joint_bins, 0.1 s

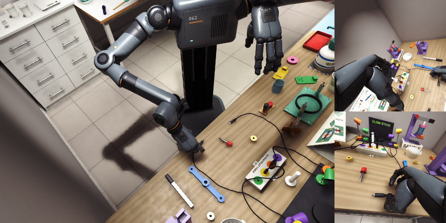R joints 36 67 -56 115 64 -41 43, 544 -138 44, -20 34 -92, 94 34 -8, 10, tips 18 28 108, 26 65 109, 6 44 75, -13 40 67. L joints 104 60 -56 95 -97 98 -123, 510 47 461, 0 0 -100, -100 0 0, 96, tips 17 13 122, 29 -106 123, 6 -107 125, -18 -107 121. Torso joints 634. Base. Camera 996 -217 911, -60 -2 -80, 11 99 -12

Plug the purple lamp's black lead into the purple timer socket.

126 125 126 127 124 129 130 27 128 128 128 128 128 128 128 128 128 128 128 128 128 128 128 128 128 128 128 255 128 128 128 128 128 128 128 128 128 128 128 128 128 128 128 128
